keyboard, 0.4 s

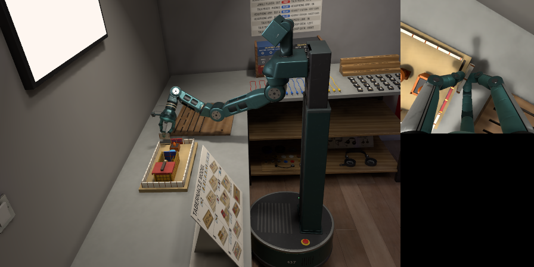R -310 913 1681, -34 94 -5, 15 10 98, 3, tips 0 -14 152, 6 4 150, -7 4 152. Base. Camera 992, -6 48 87, 99 11 0

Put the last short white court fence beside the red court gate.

> a2 f15 s10 q2 x3
